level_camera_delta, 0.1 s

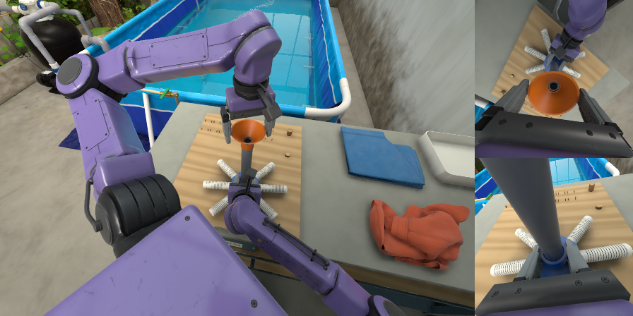R 27 583 347, 6 55 84, 100 0 -7, 46. L 27 350 345, 1 100 0, -97 1 -22, 94. Base. Head 47 53. Camera 678, 0 80 61, 100 0 0

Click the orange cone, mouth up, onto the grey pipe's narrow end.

R500500500500500500490 L500499499500500501500 B500500500 E500500
